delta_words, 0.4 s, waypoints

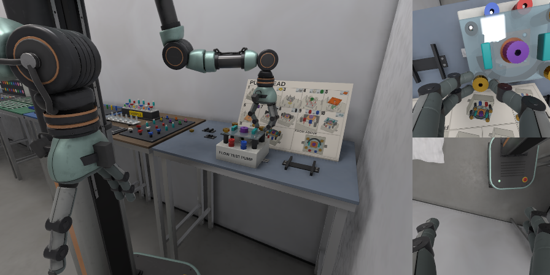R -172 237 270, 0 100 0, 23 0 97, 126, tips 0 -75 146, 12 74 147, -12 74 147. L 207 253 785, 0 100 0, -73 0 68, 22, tips 0 20 145, 12 -19 146, -12 -19 146. Base. Camera 374, -1 35 94, 100 2 0

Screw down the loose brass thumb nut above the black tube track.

R right 0 L left 1 down 1 near 1 ccw 52 close 7t500496500i500503501m500504500
